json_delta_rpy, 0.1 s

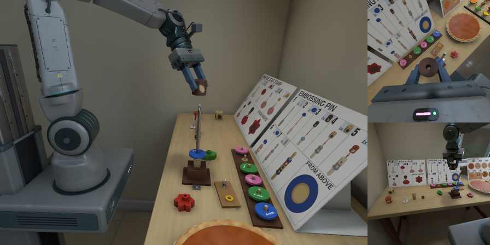R 417 109 289, 43 -39 -82, -67 -74 1, 43. Camera 375 -569 409, 0 94 -34, 100 1 3

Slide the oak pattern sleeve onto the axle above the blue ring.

{"arm": {"position": {"x": -0.3, "y": -4.3, "z": 1.0}, "rotation": {"roll": -0.1, "pitch": -0.3, "yaw": -0.7}, "grip": 0.30}}
